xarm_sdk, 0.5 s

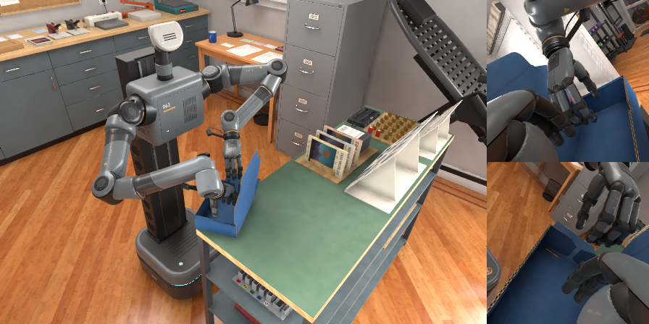R 504 -150 926, 0 0 -100, -31 95 0, 62, tips 17 7 123, 27 86 124, 6 86 124, -16 87 121. L 430 -23 962, 28 -23 -93, -71 61 -36, 45, tips 17 -16 123, 26 -78 125, 6 -78 124, -15 -77 121. Base. Camera 1149 -772 1786, -53 61 -59, 75 67 1
right.set_servo_cartesian([504.3, -150.1, 926.3, 179.8, 0.0, -162.0])
right.set_gripper_position(552)
right.move_thumb(17.1, 7.2, 123.1)
right.move_index(27.1, 85.8, 124.4)
right.move_middle(5.6, 86.3, 124.4)
right.move_ring(-16.1, 86.6, 121.4)
left.set_servo_cartesian([429.7, -22.5, 962.5, -159.0, 0.4, -130.8])
left.set_gripper_position(401)
left.move_thumb(16.6, -15.9, 123.4)
left.move_index(26.3, -77.8, 125.1)
left.move_middle(5.6, -77.7, 124.5)
left.move_ring(-15.3, -77.5, 121.1)
base.move(0.0, 0.0, 0.0)

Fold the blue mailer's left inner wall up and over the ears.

right.set_servo_cartesian([503.3, -150.4, 875.0, 180.0, 0.2, -161.8])
right.set_gripper_position(556)
right.move_thumb(17.3, 7.3, 123.2)
right.move_index(27.6, 85.2, 124.4)
right.move_middle(5.6, 86.2, 124.5)
right.move_ring(-16.2, 86.4, 121.4)
left.set_servo_cartesian([438.2, 73.5, 955.3, -157.4, -0.1, -148.8])
left.move_thumb(16.4, -16.3, 123.4)
left.move_middle(5.6, -77.5, 124.7)
left.move_ring(-15.4, -77.7, 121.2)
